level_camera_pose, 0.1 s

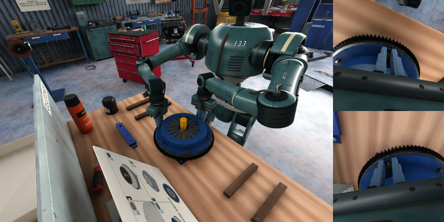R -61 507 572, 1 100 1, 55 -1 84, 16. L 154 507 596, -1 100 -1, 70 0 -71, 10. Base. Camera 593, -3 60 80, 100 5 0
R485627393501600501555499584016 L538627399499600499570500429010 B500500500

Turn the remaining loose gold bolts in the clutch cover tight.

R485627392500600501510499599025 L539627399499600498531498405000
